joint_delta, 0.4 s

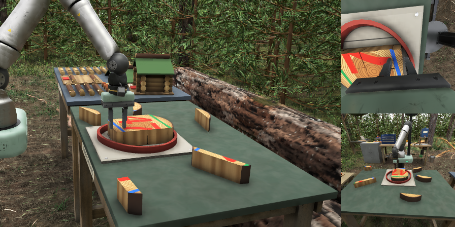R joints -29 32 -45 124 37 39 48, 450 -61 86, 0 0 -100, -100 0 0, 36. Torso joints 531. Base. Camera 170 -1289 497, 35 89 -28, 93 -36 4

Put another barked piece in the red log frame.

R430466480511465511553513
